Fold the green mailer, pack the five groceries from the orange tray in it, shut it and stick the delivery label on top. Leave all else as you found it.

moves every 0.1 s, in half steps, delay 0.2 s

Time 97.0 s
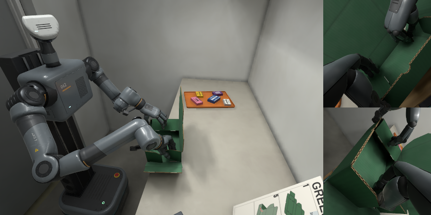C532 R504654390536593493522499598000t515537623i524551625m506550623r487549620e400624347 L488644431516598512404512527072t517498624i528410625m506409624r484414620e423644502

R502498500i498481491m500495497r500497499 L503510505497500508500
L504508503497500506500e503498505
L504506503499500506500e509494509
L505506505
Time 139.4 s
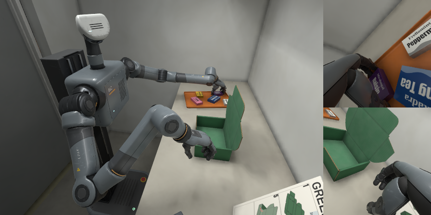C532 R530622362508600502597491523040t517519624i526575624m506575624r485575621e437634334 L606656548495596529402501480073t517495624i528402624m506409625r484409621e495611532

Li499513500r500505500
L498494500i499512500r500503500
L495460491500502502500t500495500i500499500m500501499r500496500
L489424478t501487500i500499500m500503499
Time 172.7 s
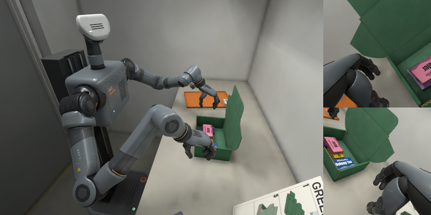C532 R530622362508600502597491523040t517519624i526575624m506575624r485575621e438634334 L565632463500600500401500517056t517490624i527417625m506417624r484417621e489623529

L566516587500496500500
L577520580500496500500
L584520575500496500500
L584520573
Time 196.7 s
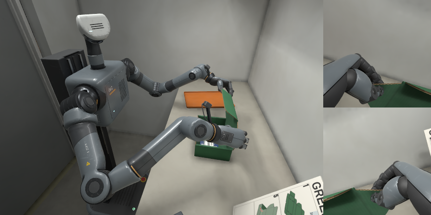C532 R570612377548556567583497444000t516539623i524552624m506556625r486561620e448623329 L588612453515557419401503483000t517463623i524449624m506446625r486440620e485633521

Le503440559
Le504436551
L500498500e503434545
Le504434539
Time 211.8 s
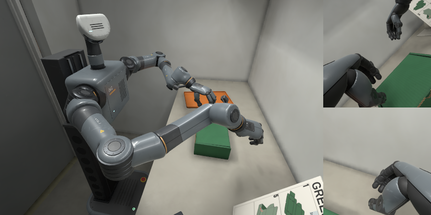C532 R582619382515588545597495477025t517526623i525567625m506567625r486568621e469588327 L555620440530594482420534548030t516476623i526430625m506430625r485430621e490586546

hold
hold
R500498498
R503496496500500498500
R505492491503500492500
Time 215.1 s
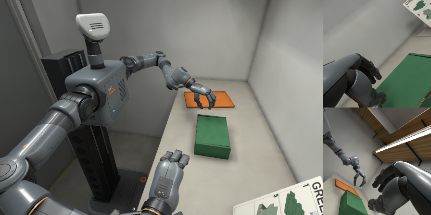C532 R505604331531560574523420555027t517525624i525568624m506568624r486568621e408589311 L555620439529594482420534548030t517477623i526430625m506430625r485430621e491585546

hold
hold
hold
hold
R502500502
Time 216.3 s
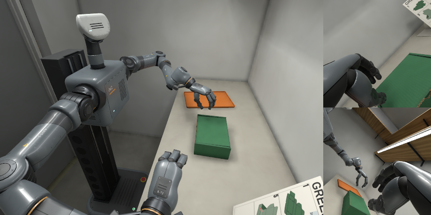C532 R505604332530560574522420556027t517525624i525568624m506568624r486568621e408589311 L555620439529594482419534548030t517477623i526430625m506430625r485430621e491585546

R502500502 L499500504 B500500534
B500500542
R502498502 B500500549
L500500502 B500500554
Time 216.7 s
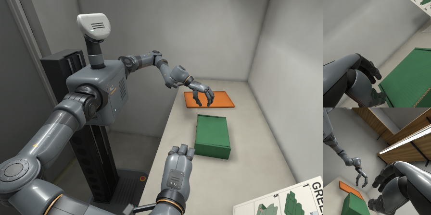C532 R512604338525560576518420557027t517525624i525568624m506568624r486568621e417589311 L555620449531594484416534543030t517477623i526430625m506430625r485430621e483585551

B500500559
B500500565
R500500502 B500500570
L500500502 B500500574
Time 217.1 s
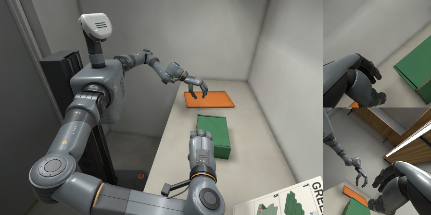C532 R528604356512560579509420559027t517525624i525568624m506568624r486568621e438589314 L551620473533594490411534529030t517477623i526430625m506430625r485430621e464584561

B500500578
B500500581
B500500582
B500500583
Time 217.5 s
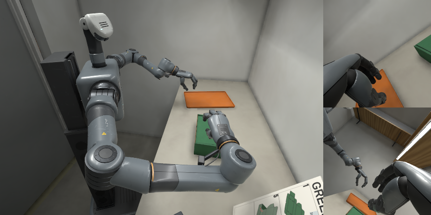C532 R545604388492560579493420560027t517525624i525568624m506568624r486568621e473589326 L539620507534594498406534505030t517477623i526430625m506430625r485430621e428584571

B500500583
B500500582
B500500579
B500500576
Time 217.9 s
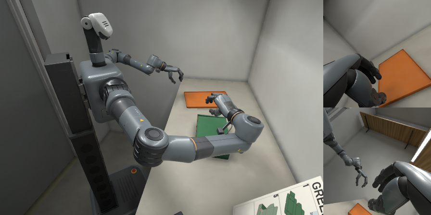C532 R554604419474560576480420557027t517525624i525568624m506568624r486568621e493589340 L521620533534594506407534484030t517477623i526430625m506430625r485430621e403584572

B500500575
B500500571
B500500565
B500500560
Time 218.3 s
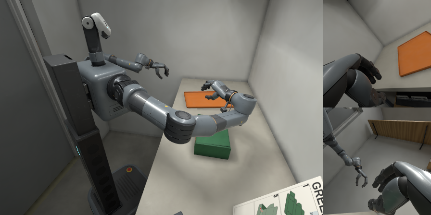C532 R555604453457560567468420551027t517525624i525568624m506568624r486568621e515589362 L496620556532594513414534463030t517477623i526430625m506430625r485430621e372584566

B500500553
R500500498 B500500546
B500500539
R500500498 L502500498 B500500532
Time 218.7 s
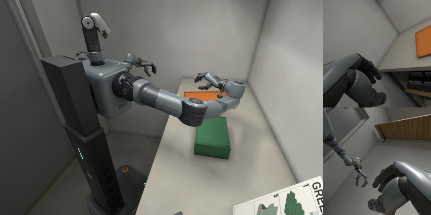C532 R550604479445560558459420544027t517525624i525568624m506568624r486568621e528589382 L473620570529594519422534448030t517477623i526430625m506430625r485430621e350584557

B500500525
R500500498 B500500516
R503500496 L502498498 B500500508
B496500502
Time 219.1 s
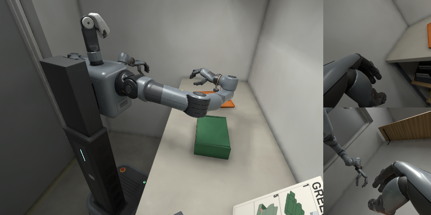C532 R545604493440560552454420539027t517525624i525568624m506568624r486568621e533589394 L460620576527594522428534440030t517477623i526430625m506430625r485430621e338585550

B485500500
B471500499
B458500500
B448500500
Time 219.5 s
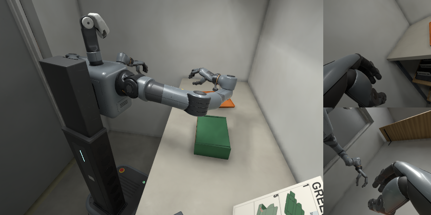C532 R544604493439560551454420539027t517525624i525568624m506568624r486568621e532589394 L458621575526594522429534439030t517477623i526430625m506430625r485430621e336585547

B442500500
B441500500
B443500501
B450500501
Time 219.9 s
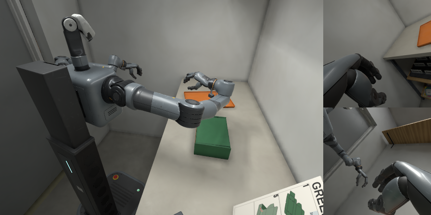C532 R533604473439560552454420539027t517525624i525568624m506568624r486568621e522589375 L447620555526594522429534439030t517477623i526430625m506430625r485430621e325585528

B459500500
B472500500
B486500500
B497500498
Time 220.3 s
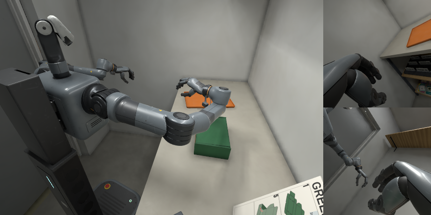C532 R522603453439560552454420538027t517525624i525568624m506568624r486568621e511589356 L435620535526594523429535439030t517477623i526430625m506430625r485430621e314585509

B501500491
B501500482
B500500472
R499498492 L501496494 B500500464
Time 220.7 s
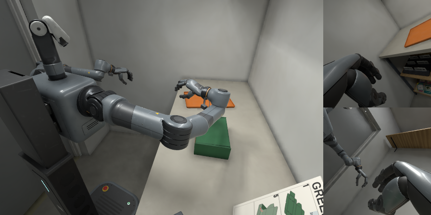C532 R521604451439560552454420539027t517525624i525568624m506568624r486568621e509589352 L435620533526594522428534439030t517477623i526430625m506430625r485430621e313585506

R501500496500502500500 B500500458
B500500452
R500500500 B500500446
B500500440
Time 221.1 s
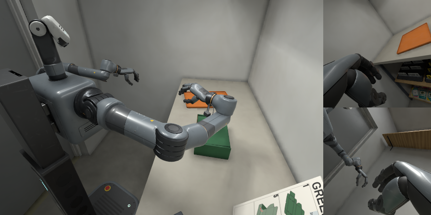C532 R525604436445560558459420544027t517525624i525568624m506568624r486568621e503589339 L448620527529594519422535447030t517477623i526430625m506430625r485430621e325585513

L501498496 B500500434
B500500429
B500500424
B500500422
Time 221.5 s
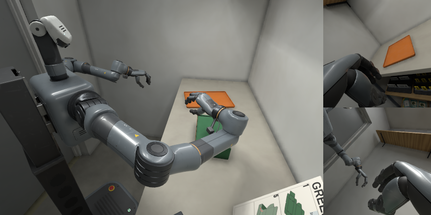C532 R530604411457560567467420551027t517525624i525568624m506568624r486568621e491589319 L471620514532594514414534462030t517477623i526430625m506430625r485430621e347585522

B500500420
R498498498 L500500500500502500500 B500500418
B500500418
R500500500 B500500417
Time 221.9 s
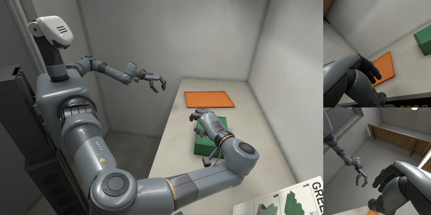C532 R529604377474560575480420557027t517525624i525568624m506568624r486568621e470589297 L496620491534594506408534483030t517477623i526430625m506430625r485430621e377585528

B500500418
B500500420
B500500423
B500500426
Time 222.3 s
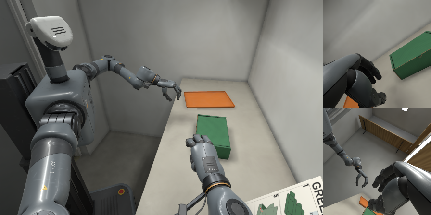C532 R520604342493560580495420560027t517525624i525568624m506568624r486568621e442589280 L516620461534594497406534507030t517477623i526430625m506430625r485430621e410585527

B500500430
B500500435
B500500442
L498500502 B500500448
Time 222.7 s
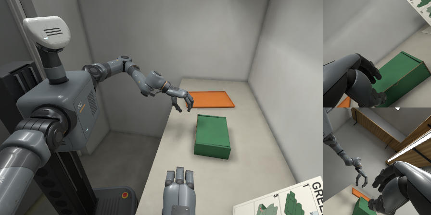C532 R504604314511560579508420560027t517525624i525568624m506568624r486568621e415589271 L527620430533594490410534528030t517477623i526430625m506430625r485430621e439585518

B500500455
R502500502 B500500462
R502500502 L502500502500498500500 B500500470
L502500502 B500500477
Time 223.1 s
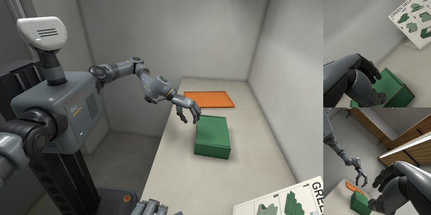C532 R489604296524560576518420557027t517525624i525568624m506568624r486568621e393589268 L530620407531594484416534542030t517477623i526430625m506430625r485430621e458585508

R502498502 B500500485
R501498504 L499500504 B500500493
hold
hold
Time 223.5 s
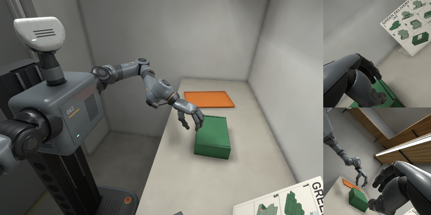C532 R481604288530560574522420556027t517525624i525568624m506568624r486568621e384589268 L531620396529594483419534548030t517477623i526430625m506430625r485430621e466585503

R500500500
hold
hold
hold
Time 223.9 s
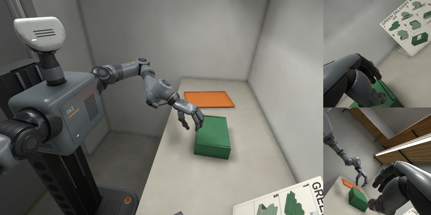C532 R481604289530560574523420556027t517525624i525568624m506568624r486568621e384589268 L531620397529594482419534548030t517477623i526430625m506430625r485430621e466585503

R507538483 L524502540505514505500
R515576466500498500500 L551502579510528512500
R520588463500496500500 L559498590510532514500
R520586465500496500500 L557496588508530511500
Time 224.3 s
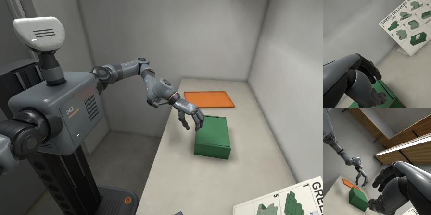C532 R481607287530560574522420556027t517525624i525568624m506568624r486568621e385591268 L532621400527595483421532552030t517477623i526430625m506430625r485430621e464582504

R514580474 L556496583508528511500
R510574487 L552496583508528511500e505488495
R508572499 L552498585508530511500e518508489
R507572509 L554500587510532512500
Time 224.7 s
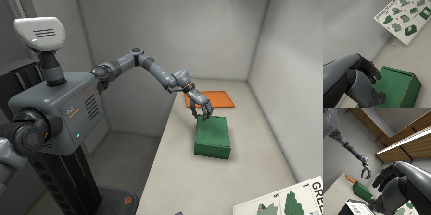C532 R485626280528560575521420556027t517525624i525568624m506568624r486568621e396603269 L545621419515598485432521571030t517477623i526430625m506430625r485430621e459571507

R507552509 L555498587510534514500
R501524504 L557498588510534514500
L554500583510530512500
R500498500500498500500 L547500576511526510500
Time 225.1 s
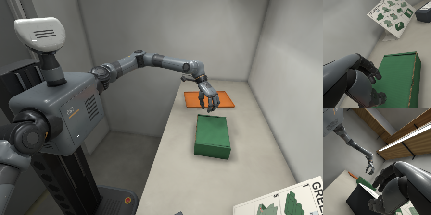C532 R487640281528560575521420556027t517525624i525568624m506568624r486568621e400610272 L557620439503599490449510586031t517477623i526430625m506430625r485430621e465574503

R500498500 L543500565509524507500
L526500540505514505500
hold
hold
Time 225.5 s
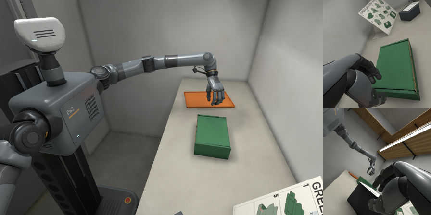C532 R487641281527560575520420556027t517525624i525568624m506568624r486568621e401610272 L567620456494600496468502595031t517477623i526430625m506430625r485430621e478578489

hold
L500500502502500500500
L502502500
hold
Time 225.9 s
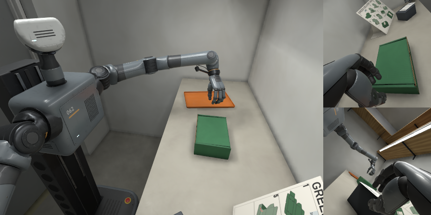C532 R487641281527560575520420556027t517525624i525568624m506568624r486568621e401610272 L568620457493600497470501595031t517477623i526430625m506430625r485430621e480577487

R500502498
hold
hold
hold
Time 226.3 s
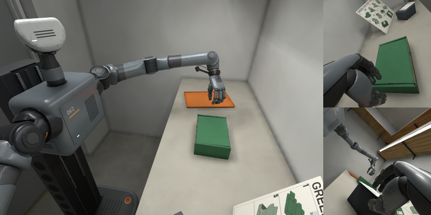C532 R487641281527560575520420556027t517525624i525568624m506568624r486568621e401610272 L569620457493600498470500595031t517477623i526430625m506430625r485430621e480577486

R504500513
R509500524
R510500528
R508498528
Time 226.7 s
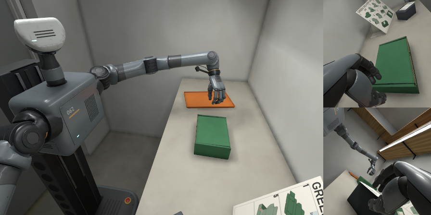C532 R488641283527560575520420556027t517525624i525568624m506568624r486568621e401611272 L569620457493600498470500595031t517477623i526430625m506430625r485430621e480577487

R510498526
R509500524
R506500515
hold
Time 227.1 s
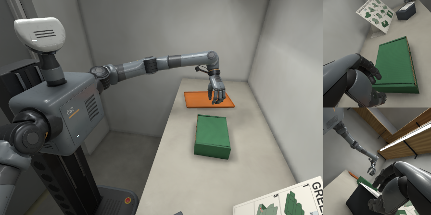C532 R490641288527560575520420556027t517525624i525568624m506568624r486568621e400611272 L569620458493600498470500595031t517477623i526430625m506430625r485430621e480577487

hold
R498500500
Rt500503500i500498500m500498500r500497500
Rt500506500i500496500m500495500r500494500
hold
